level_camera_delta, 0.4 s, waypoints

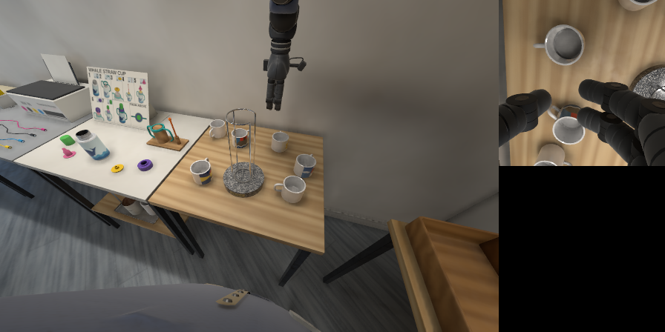R 97 299 620, 2 100 6, -24 6 -97, 26, tips 0 -42 176, 15 6 176, -15 6 176. Camera 1330, 0 72 70, 100 0 0

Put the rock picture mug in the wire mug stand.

R499531534505412501499t500500500i500500500m500500500
